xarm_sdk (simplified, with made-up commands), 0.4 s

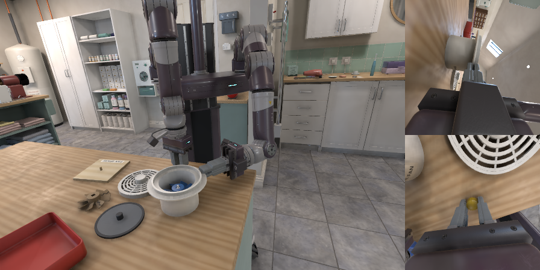R 324 -224 14, 1 0 -100, -83 -55 -1, 26. L 471 -184 72, 17 -98 -2, 1 -2 100, 4. Base. Camera 940 -335 374, -89 29 -36, 33 94 -7
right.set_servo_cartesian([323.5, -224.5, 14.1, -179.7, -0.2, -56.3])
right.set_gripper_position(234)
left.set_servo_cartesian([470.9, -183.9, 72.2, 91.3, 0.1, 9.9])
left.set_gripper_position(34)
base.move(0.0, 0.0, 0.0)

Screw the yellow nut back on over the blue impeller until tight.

right.set_servo_cartesian([323.7, -224.2, 18.3, -179.7, -0.1, -56.3])
right.set_gripper_position(3)
left.set_servo_cartesian([470.9, -183.8, 71.4, 91.9, 0.6, 10.1])
left.set_gripper_position(3)
